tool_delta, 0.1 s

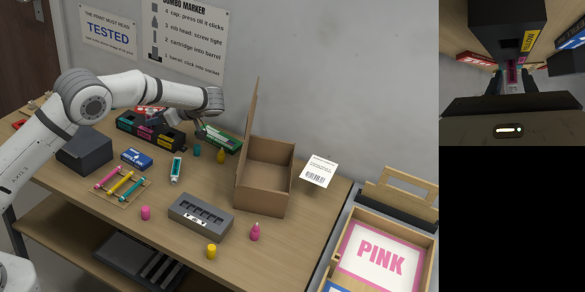R -131 747 1040, -73 57 37, -45 0 -89, 38. Base. Camera 819, 6 63 78, 100 -9 0

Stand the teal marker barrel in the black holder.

R498500494 B500500500
